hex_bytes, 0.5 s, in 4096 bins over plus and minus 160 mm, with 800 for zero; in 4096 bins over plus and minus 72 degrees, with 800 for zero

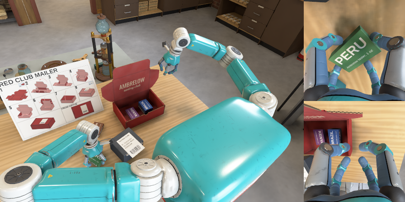R 122 616 838, -20 97 13, 95 23 -23, 27, tips 0 -20 123, 20 0 123, 0 20 123, -20 0 123. L -201 843 437, 0 100 0, 88 0 -47, 76, tips 0 44 123, 36 0 123, 0 -45 124, -37 0 123. Base. Camera 861, 5 71 70, 100 -8 0

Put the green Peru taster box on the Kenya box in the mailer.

800800800800800800C7980080080080080080080080080080080080093C7FD3A57FF7F687286C8007DD7FC7DE8007FB8008367F38388007F3800800800
